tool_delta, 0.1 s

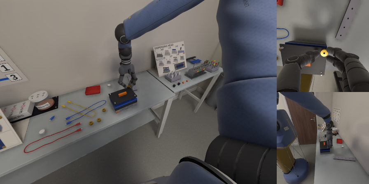R -78 467 605, 0 100 0, 85 0 53, 21, tips 0 -22 176, 15 20 178, -15 22 177. Base. Camera 592, 0 66 75, 100 0 0

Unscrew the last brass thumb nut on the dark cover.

R501500501500500548499t500500500i500500500m500500500 B500500500
